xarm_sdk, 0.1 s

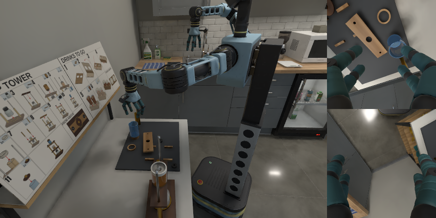R 378 -160 478, 0 0 -100, 0 100 0, 112, tips 19 -66 131, 19 66 131, -19 66 131, -19 -66 131. L 452 439 228, -1 0 -100, 100 5 -1, 59, tips 19 38 131, 19 -38 131, -19 -37 131, -19 37 131. Base. Camera -142 1022 719, 49 -71 -50, -84 -55 -3
right.set_servo_cartesian([378.5, -159.9, 478.2, -179.9, -0.1, 180.0])
right.set_gripper_position(850)
right.move_thumb(18.6, -65.8, 131.2)
right.move_index(18.6, 65.7, 131.2)
right.move_middle(-18.6, 65.7, 131.2)
right.move_ring(-18.6, -65.7, 131.2)
left.set_servo_cartesian([452.0, 439.0, 227.6, -179.4, -0.1, 92.8])
left.set_gripper_position(451)
left.move_thumb(18.8, 37.9, 130.8)
left.move_index(18.6, -37.6, 130.9)
left.move_middle(-18.6, -37.2, 130.7)
left.move_ring(-18.6, 37.1, 130.7)
base.move(0.0, 0.0, 0.0)

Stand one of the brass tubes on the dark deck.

right.set_servo_cartesian([378.5, -160.1, 478.1, -180.0, -0.1, 180.0])
left.set_servo_cartesian([490.8, 385.4, 212.6, -179.8, -0.3, 94.2])
left.set_gripper_position(453)
left.move_thumb(18.8, 37.8, 130.9)
left.move_index(18.6, -38.3, 130.9)
left.move_middle(-18.6, -37.4, 130.7)
left.move_ring(-18.6, 37.3, 130.7)
base.move(0.1, -0.1, 0.0)
